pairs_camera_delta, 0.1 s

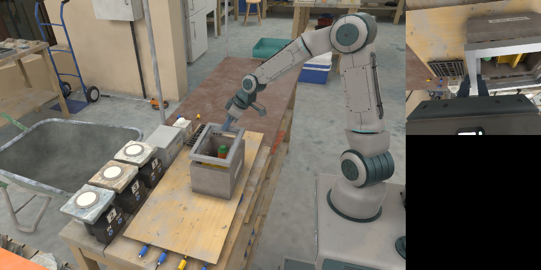R 92 -38 1208, -39 65 65, -35 55 -76, 16. Base. Camera 867, -6 -82 -57

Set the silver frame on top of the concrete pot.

position x=+2 y=+2 z=-2 rotation rx=-0.5 ry=-1.1 rz=+1.6 grip=-15 | base forward=+0 left=+0 turn_left=+0.0
